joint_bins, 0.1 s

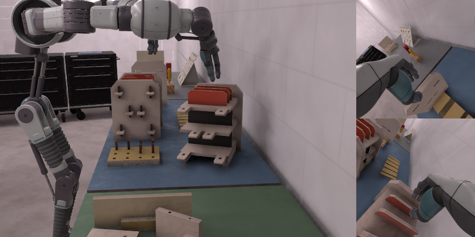R joints 108 60 -100 62 129 -64 -80, 804 -527 336, 20 -4 -98, 37 93 3, 34, tips 21 31 153, 34 85 154, 10 86 154. L joints 135 64 -122 124 76 -101 125, 555 376 361, -8 -7 -99, -32 -94 9, 42, tips 21 -27 153, 34 -89 154, 9 -89 154. Torso joints 542. Base. Camera 549 -2011 565, 7 96 -26, 100 -7 -1

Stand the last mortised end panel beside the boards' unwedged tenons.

128 128 128 128 128 128 128 114 128 125 128 128 131 128 128 131 128 127 123 125 123 136 121 138 90 128 128 128 128 128 128 128 128 128 128 128 128 128
